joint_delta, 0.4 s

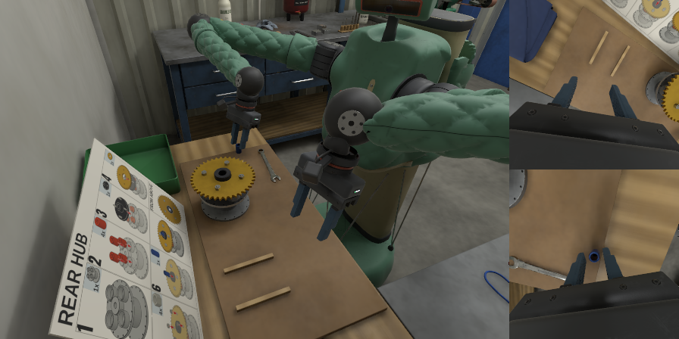R joints 104 47 -97 139 -99 80 76, 550 -94 51, 28 9 -96, 30 -95 0, 32. L joints -23 114 36 126 -81 76 59, 626 396 190, 30 5 -95, 16 -99 0, 60. Torso joints 514. Camera 883 673 616, -35 -69 -63, -88 47 -1

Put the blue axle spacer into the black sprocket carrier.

R501499491501493494503500
